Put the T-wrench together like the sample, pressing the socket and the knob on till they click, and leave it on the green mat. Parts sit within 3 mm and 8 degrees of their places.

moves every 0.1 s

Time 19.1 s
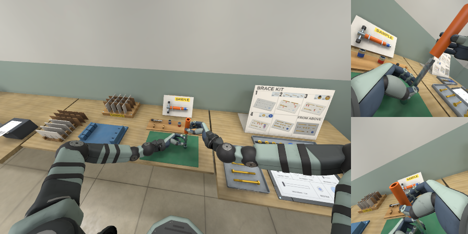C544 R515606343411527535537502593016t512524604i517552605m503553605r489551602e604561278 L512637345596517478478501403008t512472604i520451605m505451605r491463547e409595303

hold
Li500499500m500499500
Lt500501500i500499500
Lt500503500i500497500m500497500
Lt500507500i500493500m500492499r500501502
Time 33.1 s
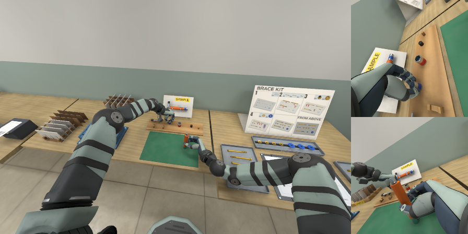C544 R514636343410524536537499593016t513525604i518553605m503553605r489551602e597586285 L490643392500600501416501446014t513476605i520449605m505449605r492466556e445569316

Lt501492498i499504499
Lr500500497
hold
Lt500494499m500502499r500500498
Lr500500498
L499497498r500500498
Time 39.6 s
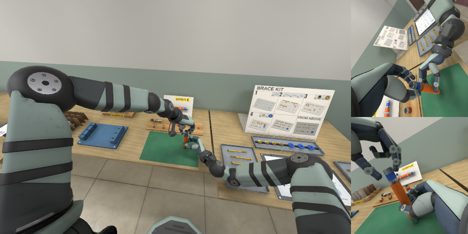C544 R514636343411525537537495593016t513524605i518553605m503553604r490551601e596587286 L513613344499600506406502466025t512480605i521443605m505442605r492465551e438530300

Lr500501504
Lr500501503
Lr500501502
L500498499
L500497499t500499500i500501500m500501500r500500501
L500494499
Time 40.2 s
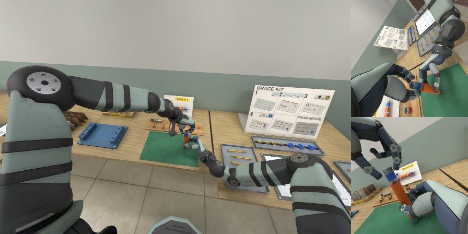C544 R514636343411525537537495593016t513524605i518553605m503553604r490551601e596587286 L513612344500600506406502466026t512480605i520442605m505441605r492466555e438530299

L499492499t500498500m500502500
Rr500499500 L499491500i500501500
L500492500
L500494500
L500496499
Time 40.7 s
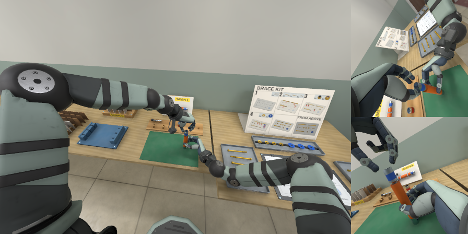C544 R514636343411525537537495593016t513524605i518553605m503553605r490552602e596587286 L513608344500600506406502466022t512478605i520443605m505443605r492466555e438528298

hold
L499499499
Lt500498500i500502500m500502500
Lt500495500i500505500m500505500
Lt500495500i500505500m500505500
Lt500494500i500505500m500505500
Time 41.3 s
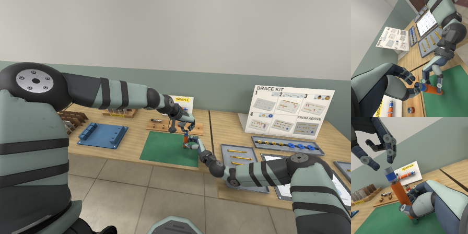C544 R514636343411525537537495593016t513524605i518553605m503553605r490552602e596587286 L513608344500600506406502466015t513474605i520447605m505447605r492466555e438528298

Lt500495500i500505500m500505500
Lt500495500i500505500m500505500
Lt500494500i500506500m500505500
Lt500494500i500506500m500505500
Lt500495500i500506500m500505500
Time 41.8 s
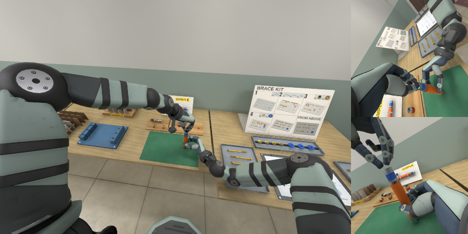C544 R514636343411525537537495593016t513524605i518553605m503553605r490552602e596587286 L513608344500600506406502466000t513467605i520455606m505454606r492466555e438528298

L500500499t500493498i499504499m500504499
L500501499t501486495i498507497m500507497r500500498
L499502499t501489496i499506498
L499503499t501492497i500503499m500504498r500500497
L499505499t501497499i501500500m500501500
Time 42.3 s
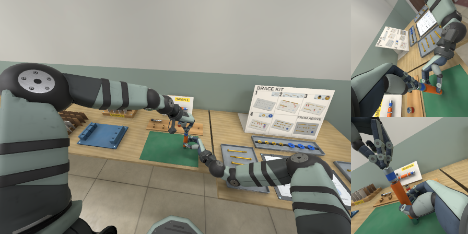C544 R514636343411525537537495593016t513524605i518553605m503553605r490552602e596587286 L513609344500600506406502466000t512464605i520459605m506458605r492466553e438528298

L500506499r500499498
L499508499t501496498m499502499r500499500
L499510499t501491497i499503499m499504498r500500501
L499511499t502486495i498505498m499506497r499500500
Lt502482493i497507497m499509495r500500498
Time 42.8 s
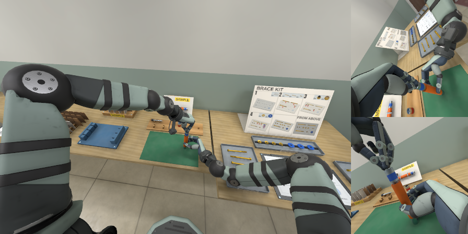C544 R514636344411525538537494593016t513525604i518553606m502554605r490552602e596587287 L514610345500600507406503466000t512463604i520459605m505458605r492466553e438529299

Rt501520493i499486494 L498512500t502485494i497507497m500507496
Lt502487495i498507497r500500498
L497510499t503486495r500499498
L498506499t502489496i498506498m500505498
L498500499t501492497i498504498m499504498
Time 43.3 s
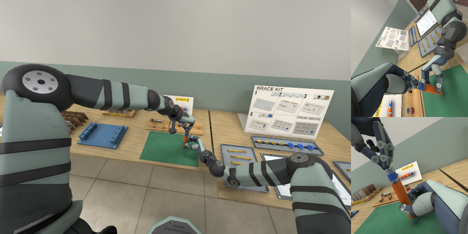C544 R514636344411525537537494593016t513525604i516554605m502554605r490552602e596587287 L514609345500600507406502466000t513461604i521458605m506459605r492465549e438529299

L499492499t500495498i498503499m499503499r500500501
R499499499 L499482499t500498499i499502499m499501499r500501503
R500498498 L499476499500499500500t500496499i499502499m500502499
R500496498 L495478501500497499500t501494498r500501503
R500493499 L491482506500495498500t501493497i499503499m500503498
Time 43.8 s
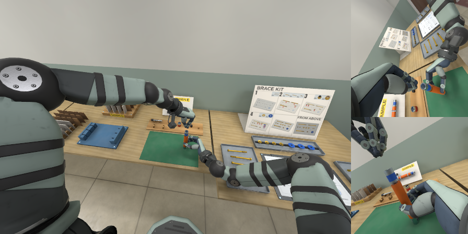C544 R514635343411525537537494593016t513525605i516553605m502553605r490552602e596587286 L513601345500600506407502464000t512464605i520459605m505458605r492466552e436525295

R499490500 L484489512501491497500t501494498i500501500m500502499
R499488500 L478494516501488495500t501494498i500502499m499503499
R499485499 L475498518501487494500t501491497i499504498m499504498r500500498
R500483499 L474500519501486494500t500495499i499502499m500502499
R500485498 L476501518501487495500t500498499
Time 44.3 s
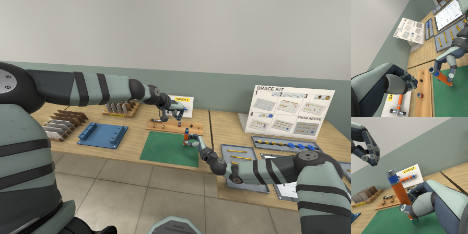C544 R514629343411525537537495593016t513525605i516553605m502553605r490552602e598581285 L502598354508599508417511445000t513462604i520458605m505458605r492466552e427526293

R500488499 L481500515501489496500i499501500m500501500r500499500
R500491499 L487500510501492498500t500499499i500501500m499501500r500500501
R500494499 L492500505501495499500t500498499i500502499m499501499r500500502e494505503
Le496505503
Lt500497499i499502499
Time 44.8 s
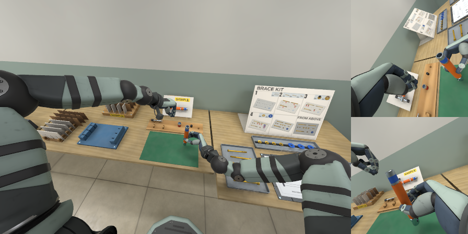C544 R514625343411525537537495593016t513525605i516553605m502553605r490552602e599579285 L495599359511599511426515435000t513463604i521458605m504458605r492466553e423529293

Lt501496498i499502499m500502499r500500499
L500499499
Rt500520493m501495499
Lt500502501i500495502m500503497
Lt499516503i500480503m499509487
Lt500528503i497465501m499510471r500500502
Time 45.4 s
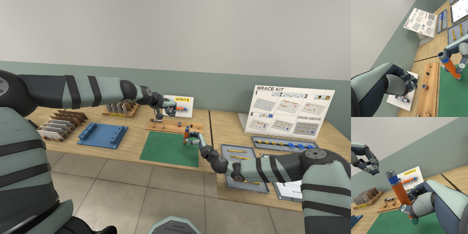C544 R514625343411525537537495593016t511525604i516553605m503554605r490552602e599579285 L495598359511599511425515435000t513467605i521451607m505461601r492466552e423529293

Lt498543498i494462497m499504464r500500503
Lt500534497i493471496m501497474r500500503
Lt500522496i495482495m502496488
hold
Lm501499497
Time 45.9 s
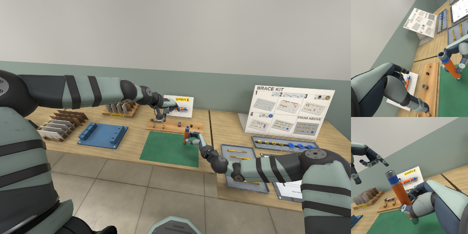C544 R514625343411525537537495593016t511525604i516553605m503554605r490552602e599579285 L495598359511599510425515435058t513509603i513412604m505465565r492466555e423529293

hold
R500499499500499500500t503520493i501487496m501494498r499498499 L499500500500499500500m500499498
R500498499501498498500 L497502502500497501500
R500498499503496495500 L495505506501494502500t500496502i499505502
R499498500504494493500 L491508511503491504500
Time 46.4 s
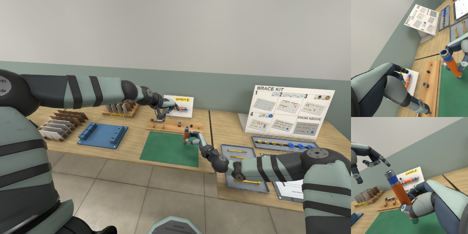C544 R514625343410528535534492594016t512525605i518553605m504554605r489552602e599577285 L494600361509599511428514432060t513510603i513411604m505464562r492466555e424529294

R498497500505491490500 L488512515503487505500t500492501i499509501
R497496500507489488500 L486514518504485506500t500495501i500505501
R498496500507489487500 L485516519504483507500t500491502i500508502m500500499r500500499
R498496500507489487500 L485516520504483507500t500499500i501500500m500499500r500500501
R498497500507489487500 L485515520504483507500t500496499i500503499m500500501
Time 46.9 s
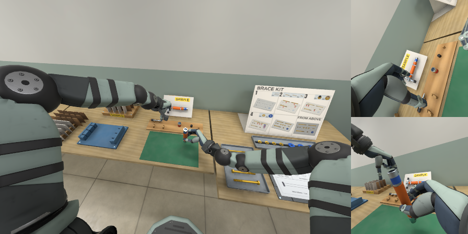C544 R513624343413544522512475596016t512525605i518552605m504554605r489552602e599569285 L486608371493598518449512415045t513500606i512421607m505463562r492466555e433529297

R497497500507488487500t503520493i499488496m500493497r501499500 L484516520504483507500t500495499i500505499m500500501
R496496500507488487500 L484516520504483507500t500492499
R496496500507489487500 L485516521504483507500t500490500i500506499
R497497500507489487500 L485516520504484507500t500489500i500508500
R497496500507488487500 L485518519504486506500t500490500i500510500
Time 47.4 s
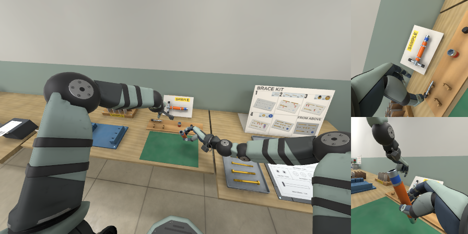C544 R512624343421561512486464592016t513525605i518552605m503554605r490552602e595560285 L478616382476595519474513404033t513491605i513428606m505463563r492466556e448535304

R496495500507488487500 L486519518503490504500t500491500i500511500
R496496500507489487500 L486522517502494503500t500501500i500504500
R496496499507489487500 L487523515501497502500t500494499i501509499m500500498r500500498
R496497499507489487500 L489521512t500501500i500503500m500500499r500501500
R496497499507489487500e489489502 L492516508t500497500i500505500
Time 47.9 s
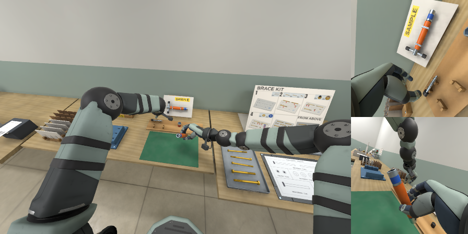C544 R510623343438579505454460579016t513525605i518552605m503554605r490551602e589551286 L470629393468593518487515402016t513482604i513442605m505463562r492466555e453547310

R496496499507488487500 L495511505t500497500m500500501
R496496499507488487500 L497506502t500494499i500507498r500500499
R496497499507489487500 Lt501486497i502514496m500500498r500500498
R496497499507489487500 L499499499t500499500i500499500m500500501r500499500
R496497498507489487500 Lt500499500i500500501m499500500
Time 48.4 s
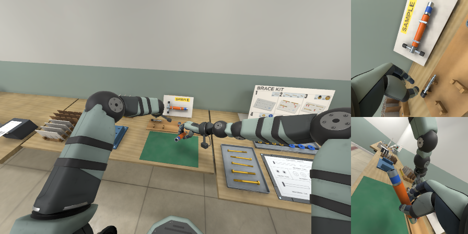C544 R509622343459591504429465561016t513525605i518552605m503554605r490551602e581543286 L468632395468593519487515402002t513473603i514451603m505463561r492467554e453550311

R496497499507489487500 Lt499505502i498492502m500500501r500500501
R496497499507488487500t503521492 Li499496501
R496497498507488487500
R496497499507489487500 Lt500501500
R496497498507489487500
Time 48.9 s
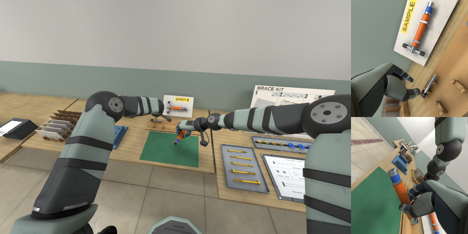C544 R508622344481598510411478539016t514525604i518553605m503553605r490551602e570536286 L468632395468593519487515402011t512478605i513444606m505463562r492466556e453550311

R496498498507489487500
R496498498507489487500
R496498498507488487500
R496497498507489488500
R497498498506491489500t501520493i499487495
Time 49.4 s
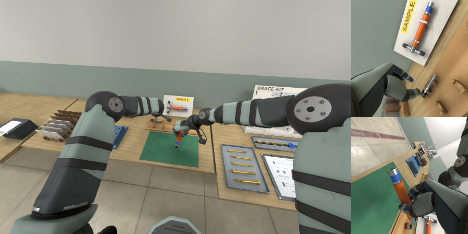C544 R506621344501598521402497517016t514525604i518553605m503553605r490551602e558530284 L468632395468593519487515402012t512478605i513444606m505463562r492466555e453550311

R498498498504493492500
R499498499503495495500
R500499499502497497500
hold
hold
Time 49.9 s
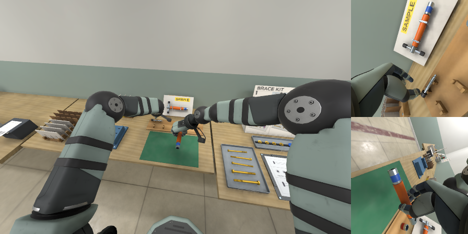C544 R506621344508596527401506509016t514525604i518553605m503553605r490551602e553529283 L468632395468593519487515402012t512478605i513444606m505463562r492466555e453550311

hold
L500501499
L500503499
L499507499
Rt500520493 L499510499
L499513500
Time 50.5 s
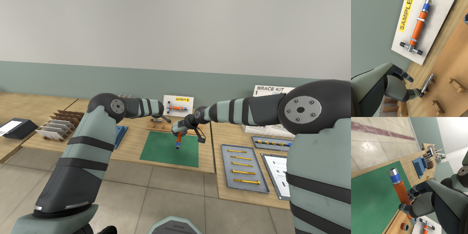C544 R506621344508596526401506509016t514525604i518553605m503553605r490551602e554529283 L468636395468593518487515402012t512478605i513444606m505463562r492466555e453552312

L498514500
L499513500
L499512499501500499500
L500510499
L500507499500500500500
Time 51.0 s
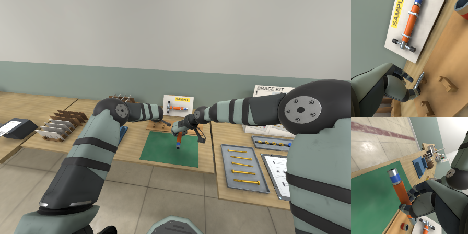C544 R506621344508596526401506509016t514525605i518553605m503553605r490551602e554529283 L467643395469593519487516402012t512478605i513444606m505463562r492466555e454558314

L500504498
L500502498
hold
hold
Lt500498500i500503500
Lt500494500i500506500
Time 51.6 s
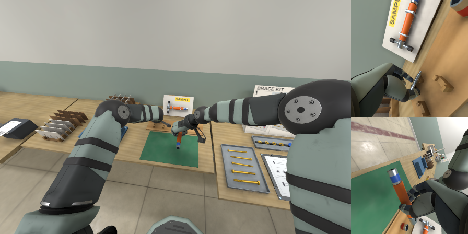C544 R506621344508596526401506509016t514525605i518553605m503553605r490551602e554529283 L467645395468593519487515402011t512478605i513444606m505463562r492466555e454559314

hold
Lt500495500i501506500
Lt500495500i501506500
Lt500495500i501506500
Lt500495500i500503500
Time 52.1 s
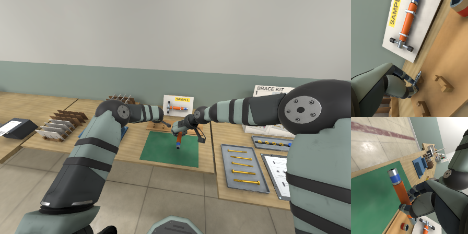C544 R506621344508596526401506509016t514525605i518553605m503553605r490551602e554529283 L467645395469593519487516402000t512470605i513452606m505463562r492466555e454559314

Lt500498500i500503499
Lt500495498i501508497
Lt501491497i502513496m500500497r500500498
Lt501490496i502513495
Lr500500497
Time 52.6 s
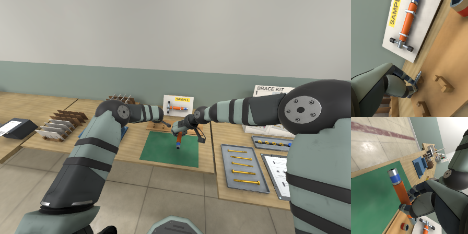C544 R506621344508596526401506509016t514525605i518553605m503553605r490551602e554529283 L467645395469593519487516402000t512469604i513453606m505463560r492466554e454559314

Lm500500497
Lr500500498
Rt499520493i499487495r500501501 Lm500500497r500500498
hold
L500496498m500500497r500500498
Rt501520493r500498500 L500492498
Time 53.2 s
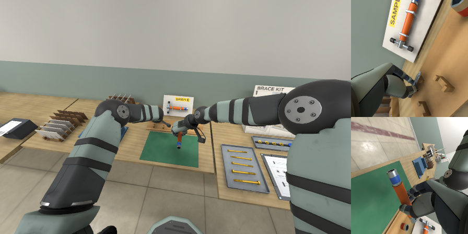C544 R506621344508596526401506509016t512525605i519552605m503554605r490552603e554529283 L467645395468593519487515402000t512469604i513453606m505463556r492466551e454558314

L500487499i502512496m500500498r500500498
L500483499500500499500
L501483496499500497500m500499498r500499498
L503485494498501494500
L506490491497501489500
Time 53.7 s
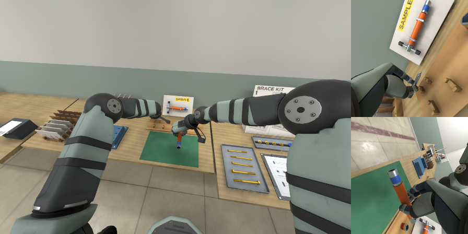C544 R506621344508596526401506509016t512525605i519552605m503554605r490551603e553529283 L468637394475595517487514402000t512469604i514454606m505462553r492465548e451552312

Rt502521492r500497499 L508494489497501485500
L510497487496502483500i502511496r500499499e473498498
L511499486495503483500e472502499
L511499487496502483500
L511499487496502482500
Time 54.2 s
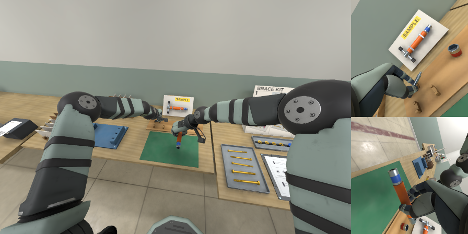C544 R506621344508596526401506509016t513525604i519552605m503553605r489551602e554529283 L475637387507599510488511401000t512469604i514454606m505462552r492464547e437550311

L511500486495502482500
L511500486495502482500
L511500487496503482500
L511500486496503482500
L511501486495502482500
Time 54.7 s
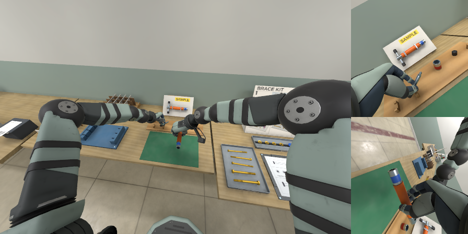C544 R506621344508596526401506509016t513525604i519552605m503553605r489550602e554529283 L482637380540592500486507401000t512469604i514454606m505462552r492464547e423555309

L512501487495502482500
L511501487496502482500
L512501486496502482500
L512501486495503482500
L512501487495503483500
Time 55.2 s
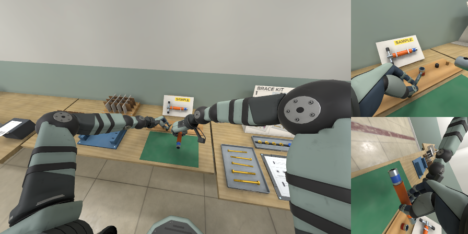C544 R506621344508596526401506509016t513525604i519552605m503553605r489550602e554529283 L489637373568572490483503402000t512469604i514454606m505462552r492464547e415564307

L511501487496502482500
L512501486496502482500
R501500498 L512502486495502482500t503490497r500499500
R501501498501500500500 L513502487496502483500
R501503499503499500500 L513502487497502485500
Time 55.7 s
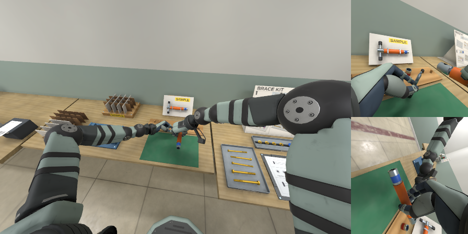C544 R506622344508596528401506509016t513525604i519552605m503553605r489550602e554529283 L496638366587546482480501402000t513470604i514454606m505462552r492464547e411577306

R501504499503499499500 L514502488497501487500
R502505499503499499500 L516503489498501491500
R502506499504499500500 L517503489499501495500
R501506499504499500500 L516502491
R501504499503499499500 L514502493500500499500
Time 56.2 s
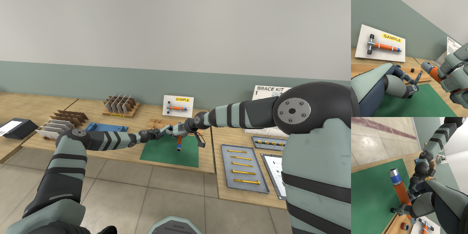C544 R507626344509594534400507507016t513525604i519552605m503553605r489550602e553530284 L505639361592534480478501402000t513470604i514454606m505462552r492464547e414584307

R501502499 L510502494
R501500499501500500500 L506501496
L503500497
L502499498
hold
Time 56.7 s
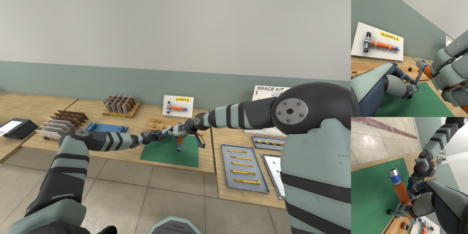C544 R507626345509593535400507507016t513525604i519552605m503553605r489550602e552530284 L507640360592534480478501402000t513470604i514454606m505462552r492464547e415585308

R500499499
Lt501489496
R501499498501500501500
R501499497501501502500 L500499499
R501500497502501503500 L500499499500500501500
R501500497503502505500 L500499499499500501500
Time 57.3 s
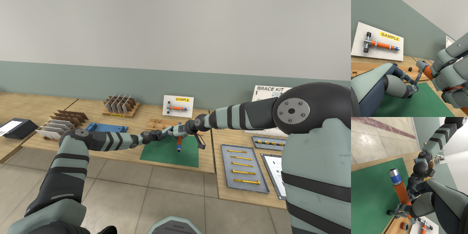C544 R507627344508593536400505508016t513525604i519552605m503553605r489550602e553530285 L507640360592534480478501402000t513469604i514454606m505462552r492464547e415585308

R502501498503502505500 L501500498
R502501497503502505500 L501500498500500501500
R501500497502501504500 L501501498
R501499498501501502500 L500501499t501492498i501508497
Lt500497499i500503499
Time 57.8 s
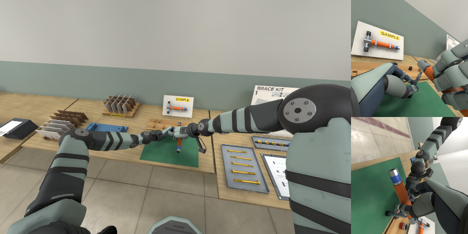C544 R507628344501592540401496511016t513525604i519552605m503553605r489550602e557531285 L507641360591535479478500402000t513469604i514454606m505462552r492464547e415585308

Lt500501500i500499500
hold
Lt500501500i500499500
Li500499500
Lt501503500i500497500
Lt500506500i499492500m500501502r500501502
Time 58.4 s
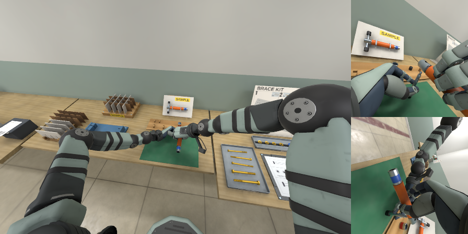C544 R507628344501592540401496511016t513525604i519552605m503553605r489550602e557531285 L507641360591535479478500402002t512472605i514451606m505462552r492464547e415585308

Lt500508500i499491499m500501504r500502505
Lt500505500i499494499m500501507r500502505
Lt500502500r500502505
Rt501520493i498487495r501497499 Lm500500503r500501504
Lm500500502r500500503
